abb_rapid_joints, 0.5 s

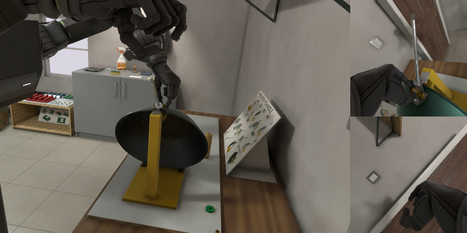R joints 73 59 -42 114 40 -69 45, 601 -282 508, 64 0 -77, 77 0 64, 10, tips 14 23 90, 14 56 92, 5 36 62, -9 34 55, -18 33 50. L joints 124 40 -123 110 87 -42 41, 533 101 316, -1 1 -100, -85 52 1, 5, tips 12 -27 104, 13 -53 106, 6 -37 58, -8 -35 51, -18 -34 46. Torso joints 785. Base. Camera 661 -631 538, -12 94 -33, 99 15 8
T_ROB_R: MoveAbsJ [73.4,59.5,-41.6,113.5,40.2,-68.8,44.6], vmax, fine, tool0;
T_ROB_R: g_MoveTo 10.1;
T_ROB_R: Set_thumb [14.2,23.4,90.2];
T_ROB_R: Set_index [14.3,56.1,92.1];
T_ROB_R: Set_middle [5.2,36.2,61.8];
T_ROB_R: Set_ring [-8.6,34.0,55.4];
T_ROB_R: Set_little [-17.7,32.5,50.0];
T_ROB_L: MoveAbsJ [123.5,40.1,-123.2,109.8,87.0,-42.3,40.9], vmax, fine, tool0;
T_ROB_L: g_MoveTo 4.7;
T_ROB_L: Set_thumb [12.1,-27.5,104.2];
T_ROB_L: Set_index [12.9,-53.0,105.7];
T_ROB_L: Set_middle [5.7,-36.5,57.5];
T_ROB_L: Set_ring [-8.2,-34.6,50.7];
T_ROB_L: Set_little [-18.2,-34.0,46.0];
Set_torso [785.3];
Set_base [0.0,0.0,0.0];

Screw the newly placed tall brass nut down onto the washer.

T_ROB_R: MoveAbsJ [73.4,59.4,-41.7,113.5,40.2,-68.8,44.6], vmax, fine, tool0;
T_ROB_R: Set_thumb [14.3,23.5,90.2];
T_ROB_R: Set_index [14.2,56.0,92.1];
T_ROB_R: Set_middle [5.2,36.1,61.2];
T_ROB_R: Set_ring [-8.7,34.1,54.9];
T_ROB_R: Set_little [-18.1,32.7,49.3];
T_ROB_L: MoveAbsJ [126.1,31.3,-124.1,112.7,74.0,-61.3,89.3], vmax, fine, tool0;
T_ROB_L: g_MoveTo 5.2;
T_ROB_L: Set_thumb [12.1,-27.2,104.3];
T_ROB_L: Set_index [12.9,-52.0,105.4];
T_ROB_L: Set_middle [5.7,-36.5,59.4];
T_ROB_L: Set_ring [-8.2,-34.7,51.7];
T_ROB_L: Set_little [-18.1,-34.0,47.0];
